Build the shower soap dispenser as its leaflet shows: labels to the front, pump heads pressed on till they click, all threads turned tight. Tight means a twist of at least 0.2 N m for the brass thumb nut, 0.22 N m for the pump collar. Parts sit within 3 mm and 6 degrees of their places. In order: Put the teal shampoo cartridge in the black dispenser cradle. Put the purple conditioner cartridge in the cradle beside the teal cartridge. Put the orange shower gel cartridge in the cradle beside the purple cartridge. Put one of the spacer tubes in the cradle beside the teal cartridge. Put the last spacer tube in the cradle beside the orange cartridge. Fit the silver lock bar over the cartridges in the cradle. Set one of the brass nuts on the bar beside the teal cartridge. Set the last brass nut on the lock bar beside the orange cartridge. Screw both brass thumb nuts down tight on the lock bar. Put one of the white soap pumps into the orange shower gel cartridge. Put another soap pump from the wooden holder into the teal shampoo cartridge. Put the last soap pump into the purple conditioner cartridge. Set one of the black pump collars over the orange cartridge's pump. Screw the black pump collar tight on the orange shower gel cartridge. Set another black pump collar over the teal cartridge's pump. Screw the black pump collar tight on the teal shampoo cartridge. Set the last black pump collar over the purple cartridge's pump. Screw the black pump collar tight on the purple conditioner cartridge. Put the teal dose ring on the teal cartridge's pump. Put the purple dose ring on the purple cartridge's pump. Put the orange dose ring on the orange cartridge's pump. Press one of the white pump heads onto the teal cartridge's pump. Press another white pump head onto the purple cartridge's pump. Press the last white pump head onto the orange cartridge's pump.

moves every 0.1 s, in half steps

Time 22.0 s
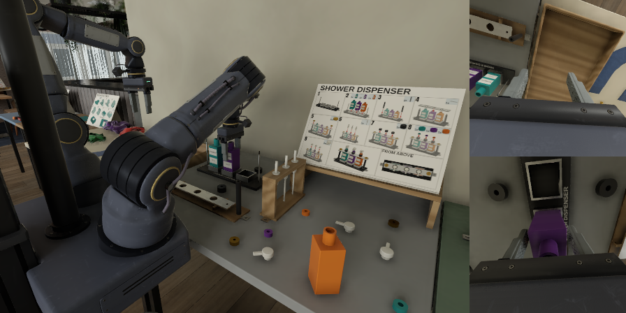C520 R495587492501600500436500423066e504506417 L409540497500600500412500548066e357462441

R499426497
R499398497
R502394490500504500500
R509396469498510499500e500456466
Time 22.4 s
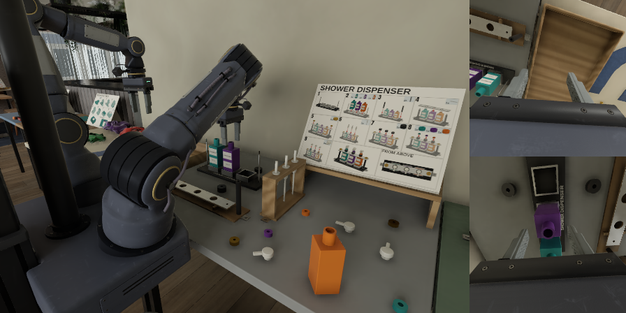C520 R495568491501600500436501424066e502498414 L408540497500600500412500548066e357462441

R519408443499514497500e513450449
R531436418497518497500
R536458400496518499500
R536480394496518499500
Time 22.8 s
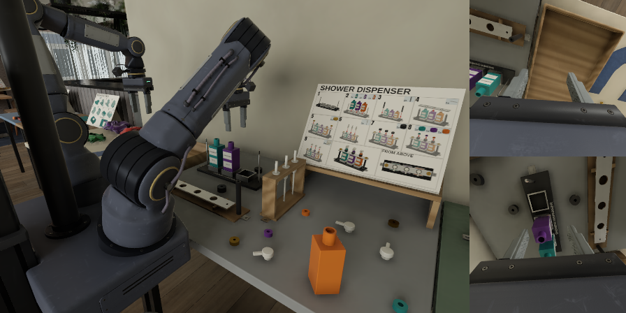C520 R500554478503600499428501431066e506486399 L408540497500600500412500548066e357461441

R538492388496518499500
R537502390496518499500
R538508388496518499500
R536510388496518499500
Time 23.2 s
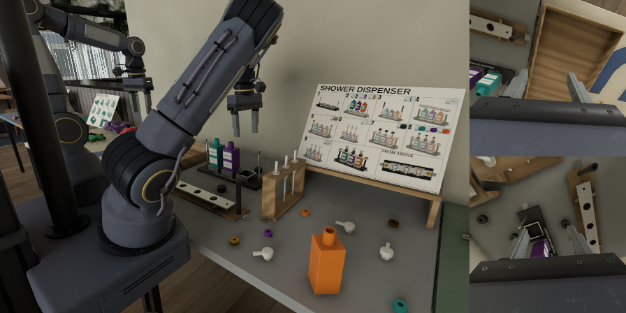C520 R509553451504600496418501443066e507477377 L409540497500600500412500548066e357461441

R536508394496518499500
R537508392496518499500
R537508390496518499500
R537508390496518499500
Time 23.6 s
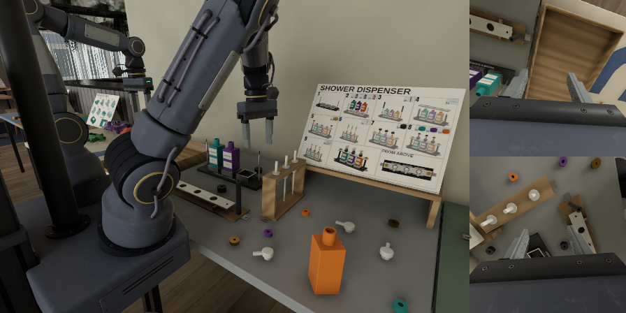C520 R516555431504600494412501453066e502470359 L409540497500600500412500548066e357461441

R537508392496518499500
R535508391496518499500
R535506391494518498500
R537506390494518498500
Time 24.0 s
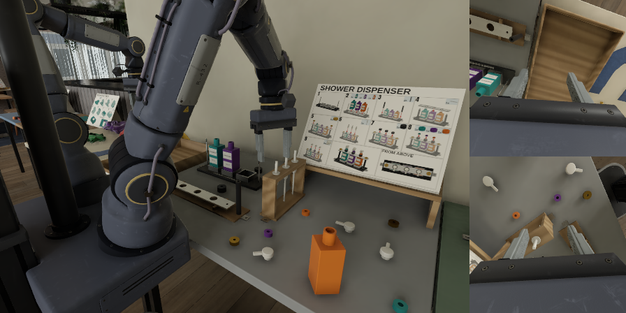C520 R526557404504599490406501467066e492465346 L409540497500600500412500548066e357461441

R536508394496516500500
R535508389496518500500
R534508393496518499500
R537508392496518499500
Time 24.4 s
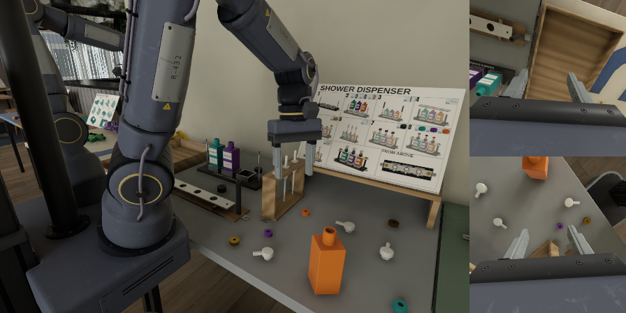C520 R534559381503599487402500480066e484463340 L409540497500600500412500548066e357461441

R537510392496518499500
R533514395496516499500
R533522397496516499500
R526530420496514499500
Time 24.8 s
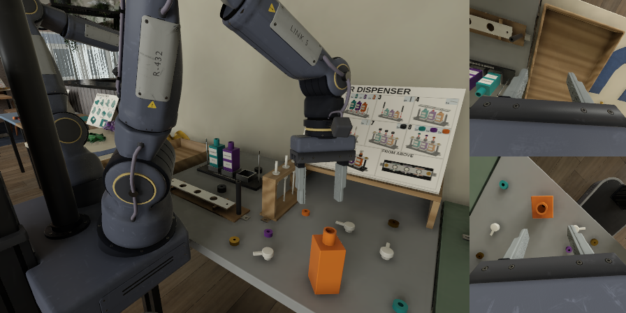C520 R542563358501599484400500493066e481462339 L409540497500600500412500548066e357461441

R516536446496512499500
R508524473
R501506492498502499500
R498498499
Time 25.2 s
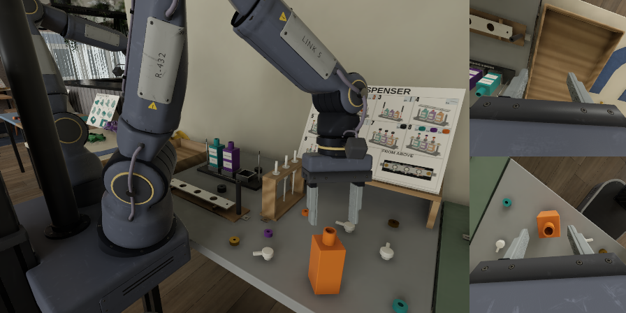C520 R544568351500598483400500498066e485463339 L409540497500600500412500548066e357461441

hold
hold
hold
R497500501
hold
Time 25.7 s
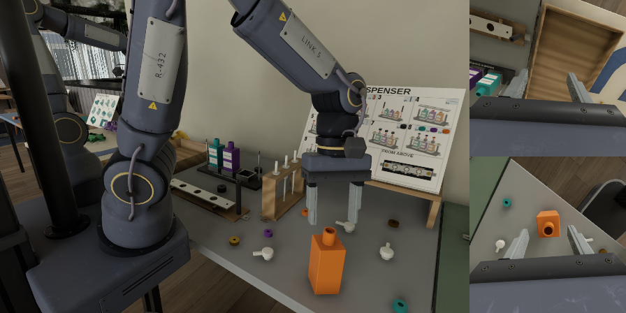C520 R544568351501598482400500498066e485463339 L409540497500600500412500548066e357461441

hold
R496498499
hold
R498498499
R500518500
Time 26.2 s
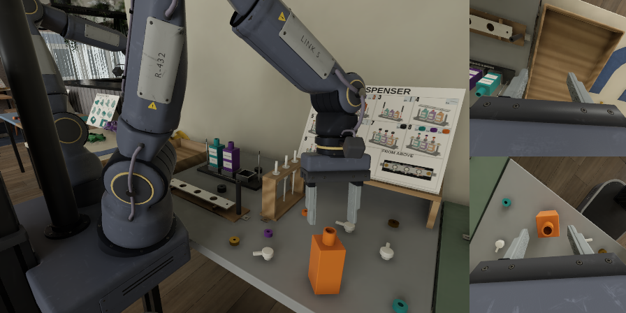C520 R544568351501598482400500498066e484463339 L409540497500600500412500548066e357461441

R497550501
R498574499e548522497
R498582499
R498568499
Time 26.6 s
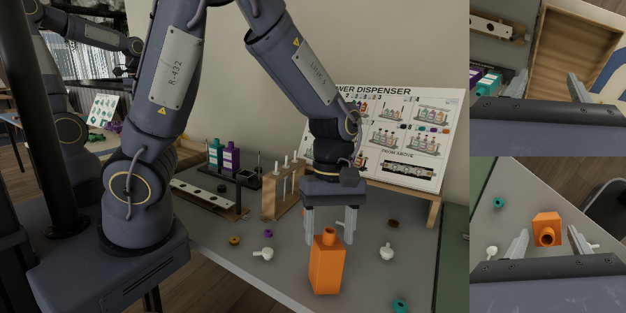C520 R544580351500598482400500498066e494468339 L409540497500600500412500548066e357461441

R498550499500498500500
R498526499
R498508499
R498500499
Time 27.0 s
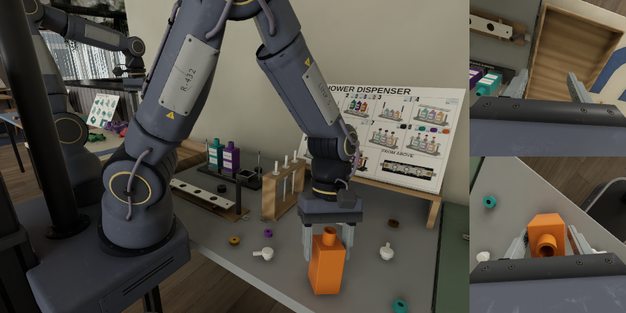C520 R544589351500598482400500498066e499471340 L409540497500600500412500548066e357461441

hold
R499498497500500500473
hold
hold
hold
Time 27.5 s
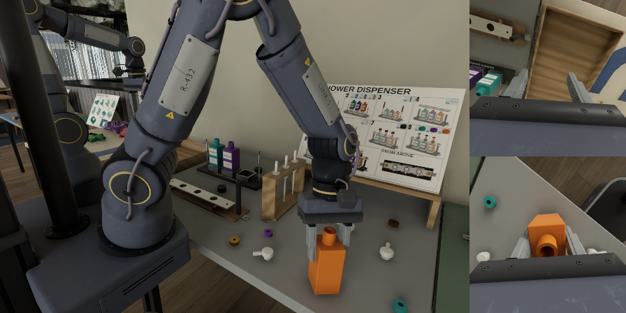C520 R544589351500598482400500498050e499471340 L409540497500600500412500548066e357461441

hold
hold
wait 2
R498472499501502498500
R497442501501508498500
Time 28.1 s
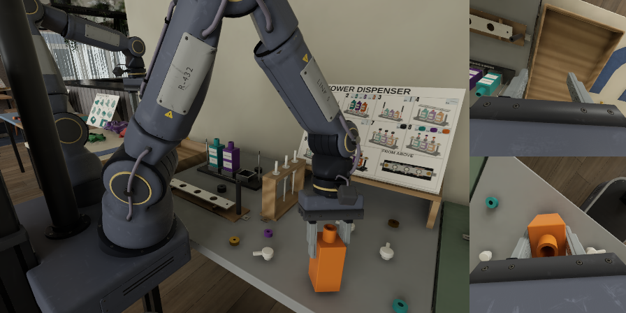C520 R544585351500598482400500499050e498470339 L409540497500600500412500548066e357461441

R496410505500520500500
R494396511500532500500
R491386522500540500500
R486394537500542500500
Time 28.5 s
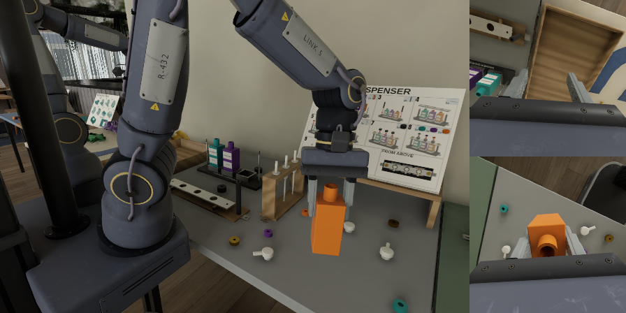C520 R542564355496598483403500523050e485464339 L409540497500600500412500548066e357461441

R481402555500542500500
R477414572500542500500
R474434584500540500500
R472448596502540501500
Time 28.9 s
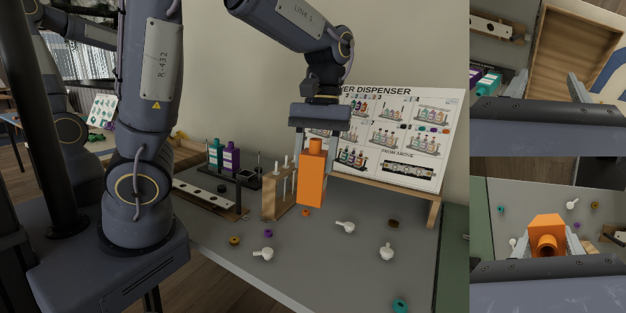C520 R538548368492598484413501549050e481462339 L409540497500600500412500548066e357461441

R469464606502542501500
R467476609500542500500
R466482611500540500500
R467486609502540501500
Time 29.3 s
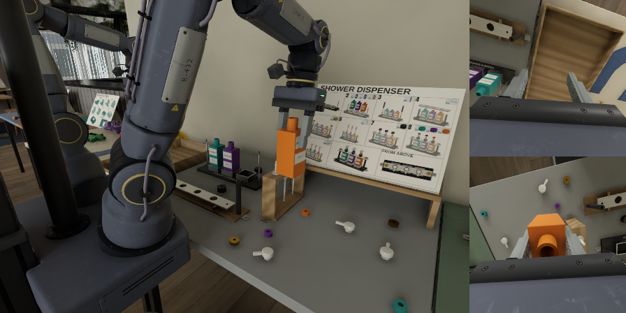C520 R532542392487598487432501573050e489464343 L409540497500600500412500548066e357461441

R467486609502542501500
R469486610500542500500
R470488608501540498500e546520547
R469488610503542499500
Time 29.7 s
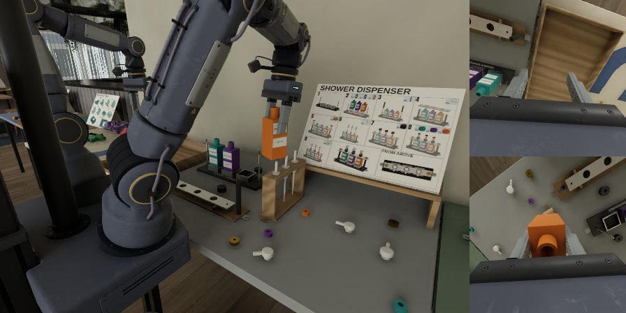C520 R524540420484598493461501592050e498468353 L409540497500600500412500548066e357461441

R467486609502542501500
R468486608502540501500
R470486608501540498500
R469488610501542498500
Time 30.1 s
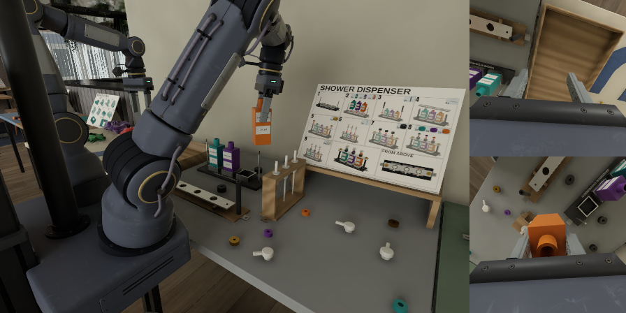C520 R518537444483599498491501600050e504472368 L409540497500600500412500548066e357461441

R469496610502542501500
R470506606502542501500
R472524603501542498500
R474544597501542498500
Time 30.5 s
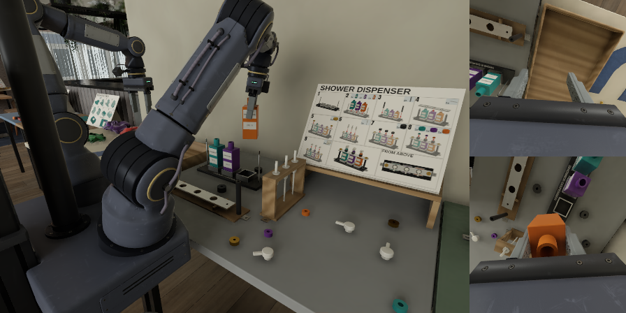C520 R512540464483598502518501598050e504478386 L409540497500600500412500548066e357461441

R481568578502540501500
R486586559503540499500e506536547
R492600538503542499500
R497602520502540501500
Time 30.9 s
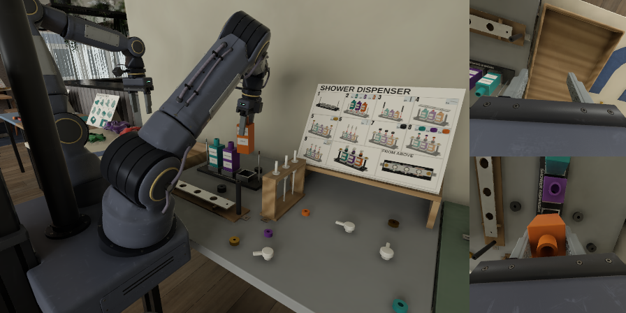C520 R508558479485599508547500588050e504485398 L409540497500600500412500548066e357462441

R500590506500534500500
R502570501500526500500
R503536499501514498500
R501512496
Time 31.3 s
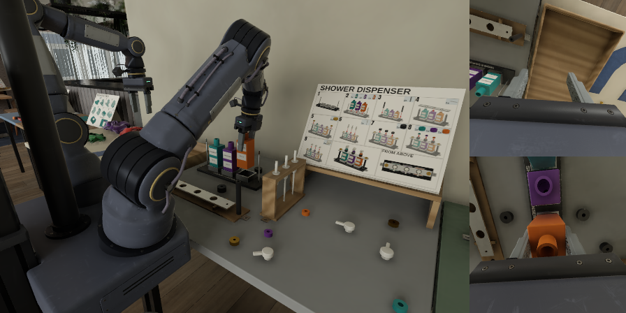C520 R508574481487599511564500577050e505488401 L409540497500600500412500548066e357462441

hold
hold
R501496496
hold
R501496496
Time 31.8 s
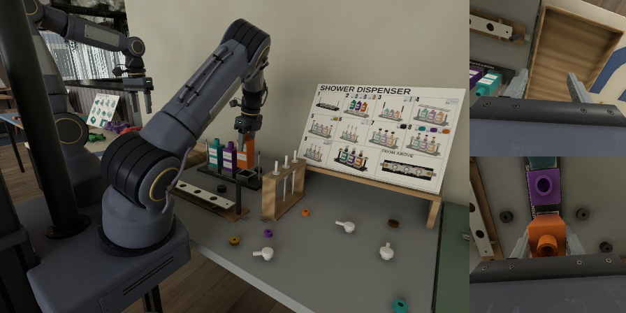C520 R508574480487599511564500577050e505488401 L409540497500600500412500548066e357462441

R502496494
hold
hold
hold
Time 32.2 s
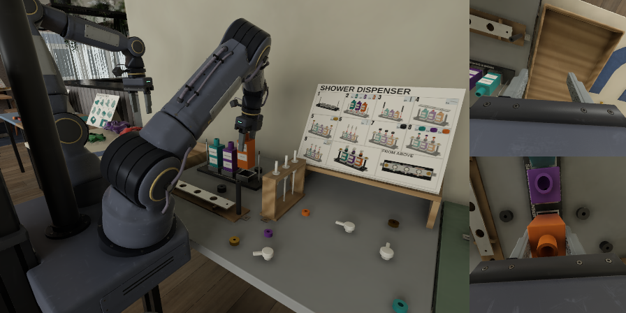C520 R509574480487599511564500577050e505488401 L409540497500600500412500548066e357462441

R501512498501500503500
R501528496
R501530496502500501500
R501522496
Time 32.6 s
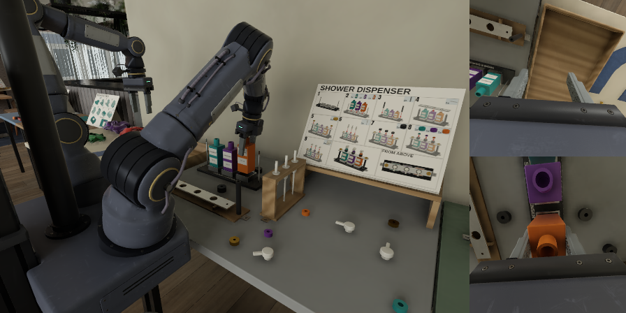C520 R509578480486598511564500577050e506490401 L409540497500600500412500548066e357462441

R501518498
R501520498
R501524498
R503524499
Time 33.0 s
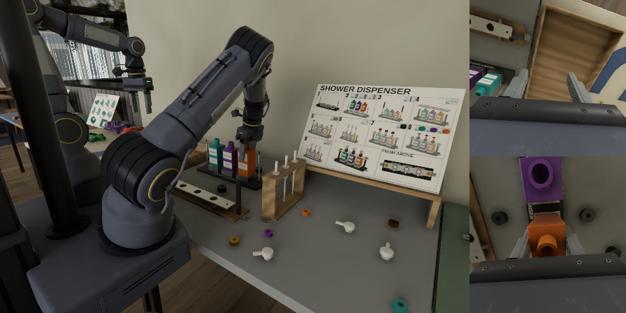C520 R509583480486598512564500577050e507492403 L409540497500600500412500548066e357462441

R503514499
hold
hold
hold
R501498498500502500516
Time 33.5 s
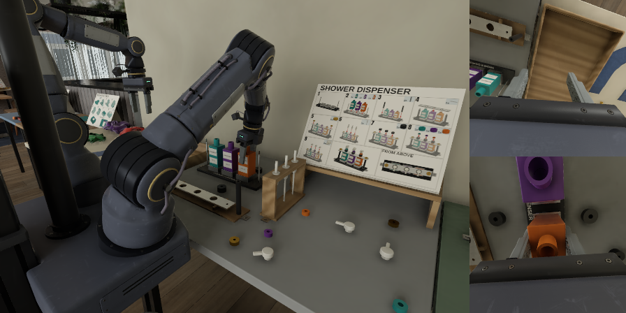C520 R509586480485598512563500577050e508493403 L408540497500600500412500548066e357462441

hold
R501498498501500498500
hold
hold
hold
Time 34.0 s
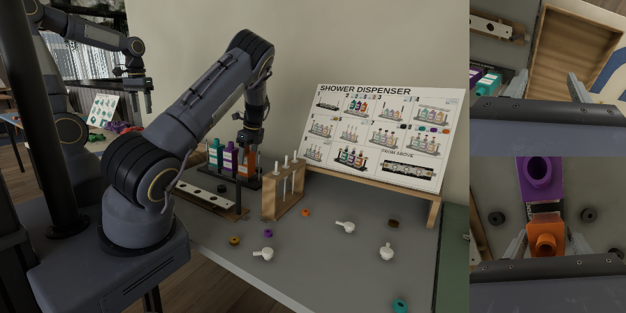C520 R510586480486598512564500577066e508493403 L409540497500600500412500548066e357462441

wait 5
R496500499
hold
hold
R501498498
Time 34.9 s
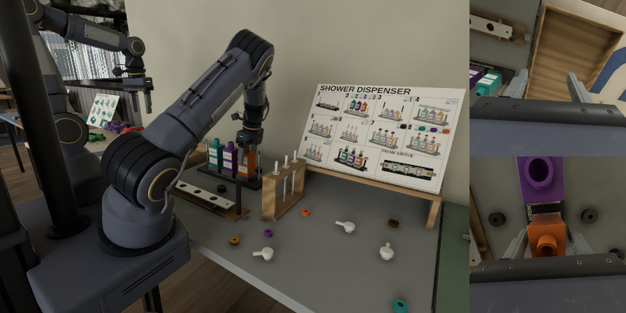C520 R509586480486598512564500577066e508493403 L409540497500600500412500548066e357462441

R501492498 L502502494500500500463
R501468498 L515518484500504500500
R499438497e497480484 L528538470500508500500
R500414496 L539552459500510500500
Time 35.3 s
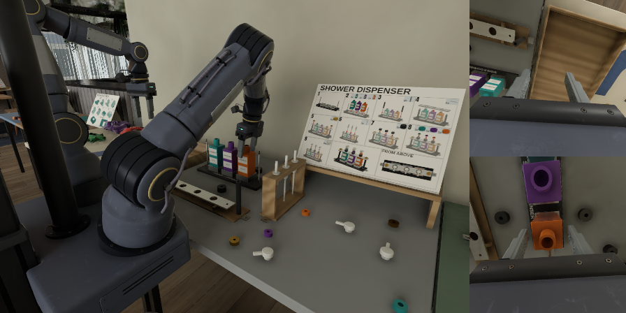C520 R509577480486598512564500577066e507490401 L413546493500600500414500551052e358461442

R501404492500498500500 L547560454501510498500
R502408471498482499500 L548566452500512500500
R510418444497464497500 L548568452500512500500
R515436420496454494500 L547568456501512498500
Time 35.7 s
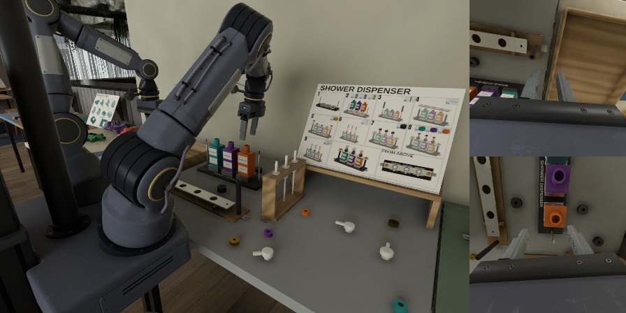C520 R511558472486599508549500587066e505482393 L424561483500600500419500559029e365462448

R516450408496452494500 L541570460501510498500
R518462402498452495500 L527562469500510500500
R519468400498450495500 L516550480500508500500
R517472398498450493500e496474421 L505526491
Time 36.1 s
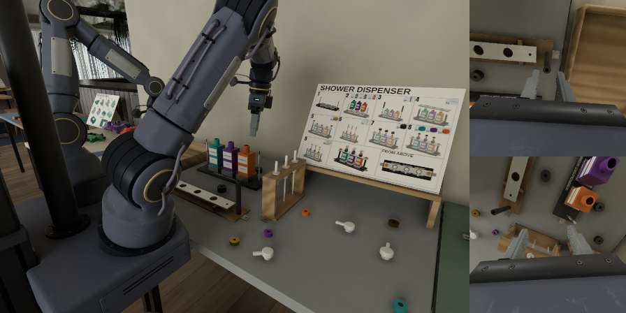C520 R515550451489599502514499599066e504474377 L429574478499600500423500564029e374463455

R517476398498450493500 L501506496
R518478396498450493500 L499498497
R517478398498452493500
R519478398500452494500
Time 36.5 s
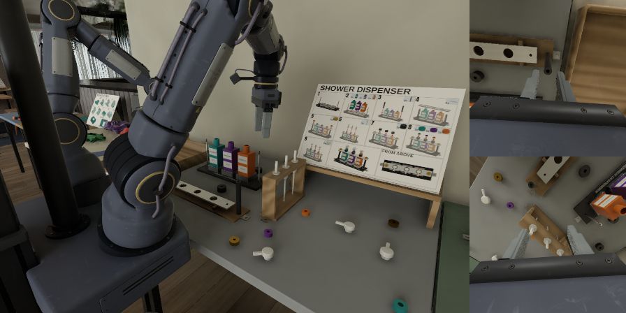C520 R519545428494600499477500597066e499468359 L429574477500600500423500564029e375463455

R519478400500452494500
R518478402502452494500
R516478406501454496500
R513482420501460496500
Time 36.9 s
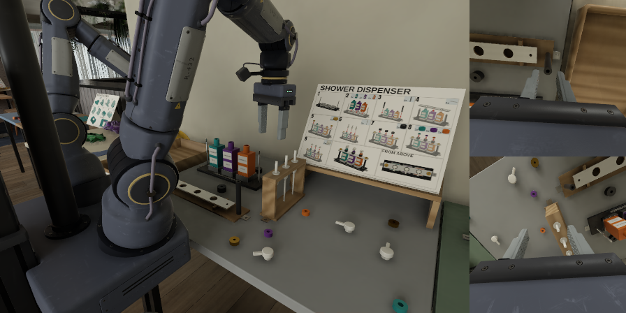C520 R523541408498600500445499583066e487463344 L429574477500600500423500564029e375463455

R511486438501468496500
R506492466499484497500
hold
hold
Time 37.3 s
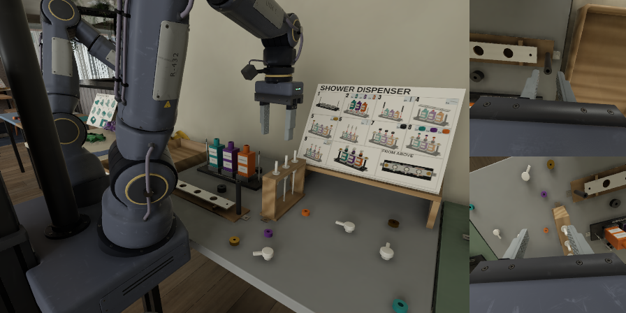C520 R524540402500600500436500577066e480462340 L429574478500600500423500564029e375463455

R498498499500500500500
hold
hold
L500538500
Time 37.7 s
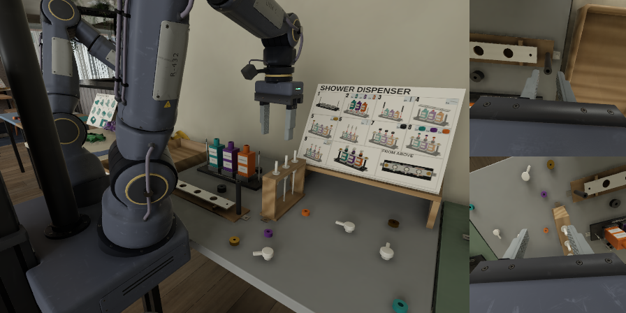C520 R524540402500600500436500577066e480462340 L429575478500600500423500564029e375463455

L499572502
L497564501
L498540499501500498500
L497518497
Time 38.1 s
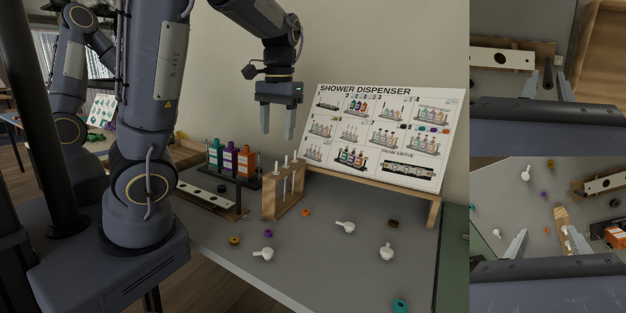C520 R524540402500600500436500577066e480462340 L429587478500600500423500564029e383467462

hold
hold
L500498500500500500478
hold
hold
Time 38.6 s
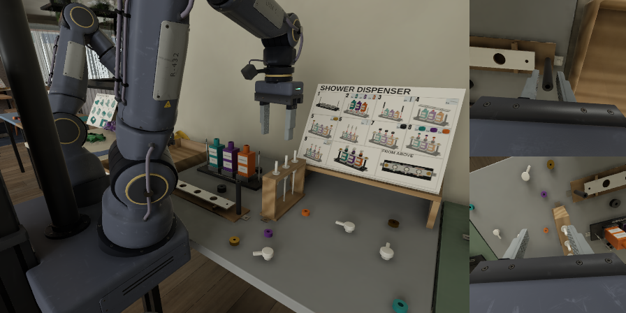C520 R524540402500600500436500577066e480462340 L429587478500600500423500564029e383467462

hold
hold
hold
hold
hold
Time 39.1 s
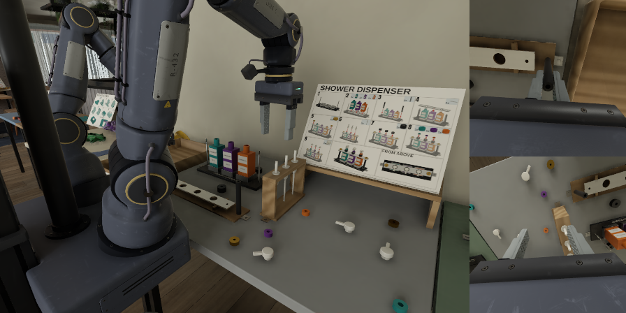C520 R524540402500600500436500577066e480462340 L429587478500600500423500564015e383467462

L498476499
L498450499
L500426500
L505414504
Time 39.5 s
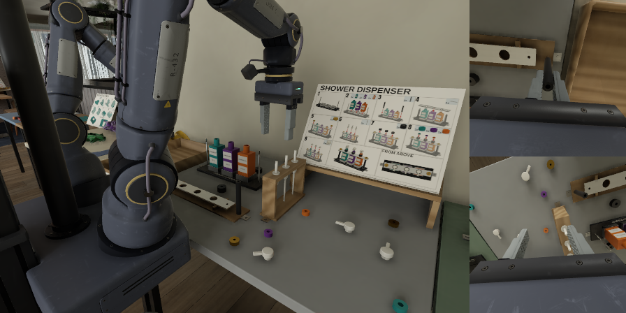C520 R524540402500600500436500577066e480462340 L429578478500600500423500564015e377464457

L518410515
L530414528
L544424542
L556440551
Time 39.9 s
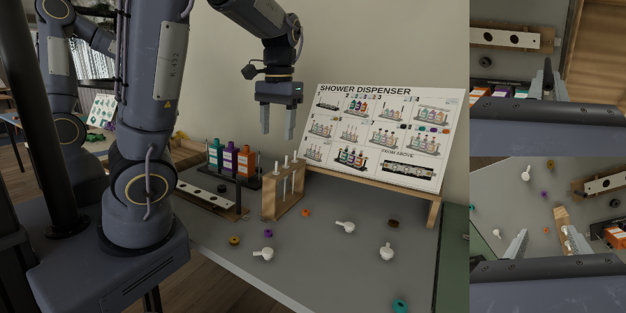C520 R524540402500600500436500577066e481462340 L436559484500600500423500564015e374463454

L565454559
L567466562
L570472565e558528545
L571476566
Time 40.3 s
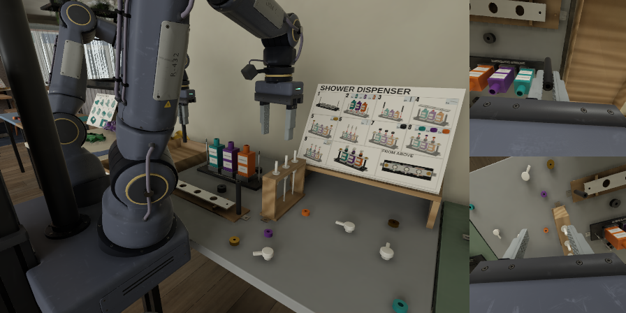C520 R524540402500600500436500577066e480462340 L451551497500600500423500564014e385467462

L569480567
L565482561
L554484550
L541486539
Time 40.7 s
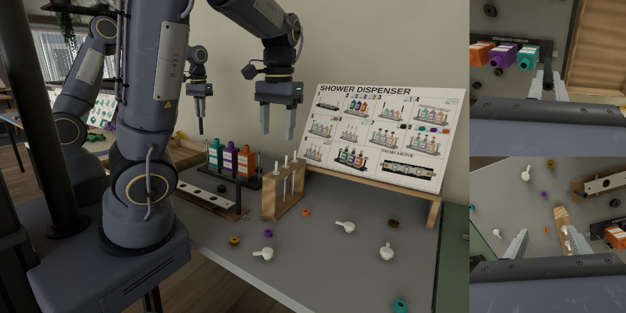C520 R524540402500600500436500577066e480462340 L464547510500600499423500564014e399475470

L522492521
hold
L498498499
hold
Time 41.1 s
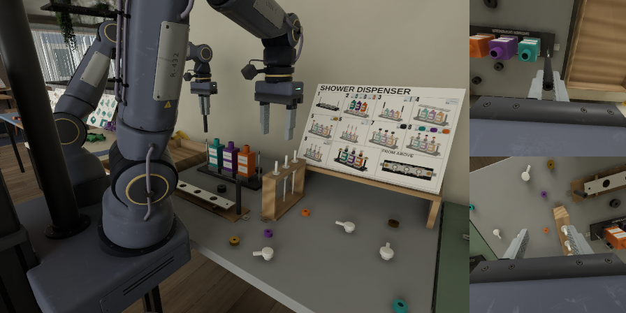C520 R524540402500600500436500577066e480462340 L468546514500600500423500564014e402477471

hold
L497518501
L497534501
L497534501
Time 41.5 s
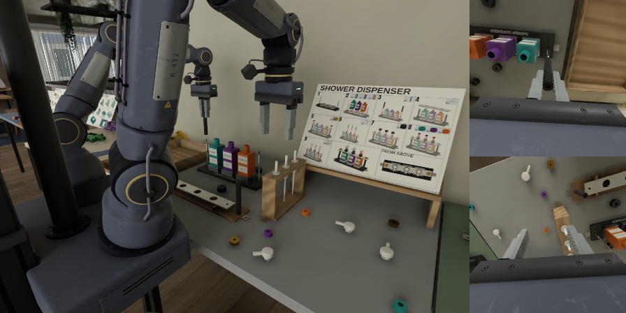C520 R524540402500600500436500577066e480462340 L468550514500600500423500564014e403478472

L498524499
L498518499
L498514499
L498508499
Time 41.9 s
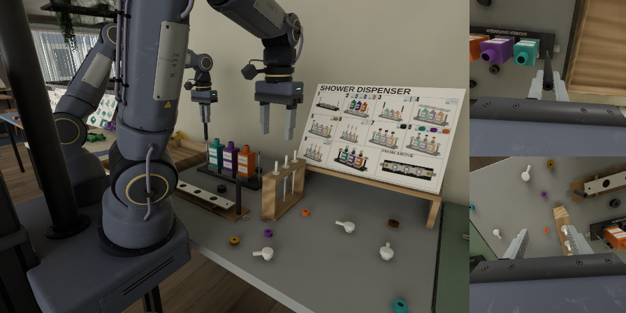C520 R524540402500600500436500577066e480462340 L468554514500600500423500564014e403479473

hold
hold
hold
hold
L499534497
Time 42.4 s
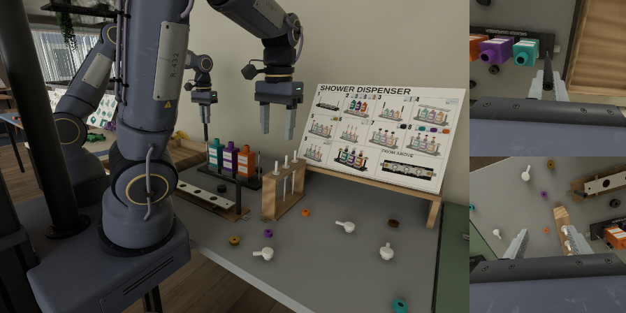C520 R524540402500600500436500577066e480462340 L468556514500600500423500564014e403479473

L499572497
L498588499
L497584501
L496586499
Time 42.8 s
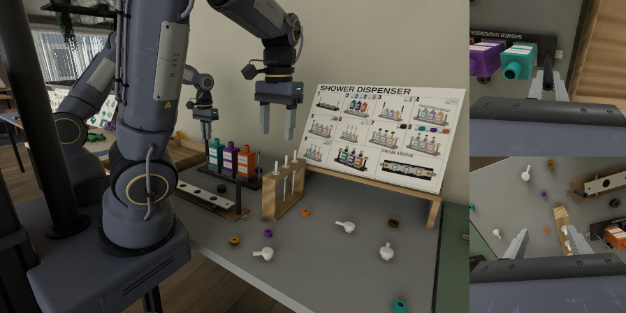C520 R524540402500600500436500577066e480462340 L468575514500600500423500564014e406484476

L498580499
L498556499
L498530499
L498510499
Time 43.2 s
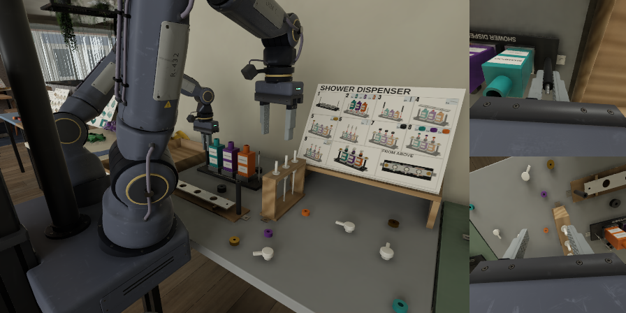C520 R524540402500600500436500577066e480462340 L468585514500600500423500564014e409488479

hold
hold
L498502499500500500515
hold
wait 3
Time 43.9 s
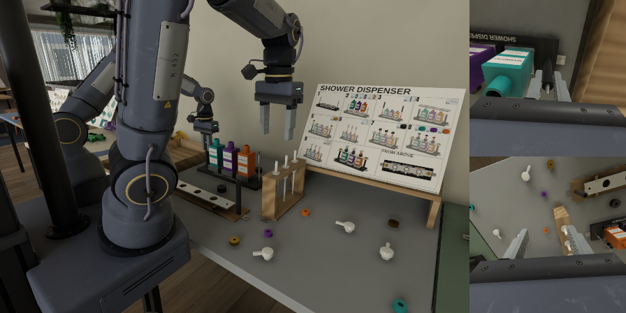C520 R524540402500600500436500577066e480462340 L468586514500600500423500564018e409488479

hold
L499496497
hold
hold
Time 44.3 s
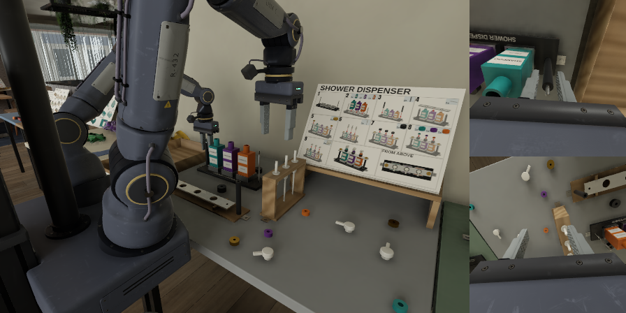C520 R524540402500600500436500577066e480462340 L468586514500600500423500564029e409488479

hold
R481518510500496500463 L498466499
R463540524500492500500 L498432499
R449554534500490500500 L496406499
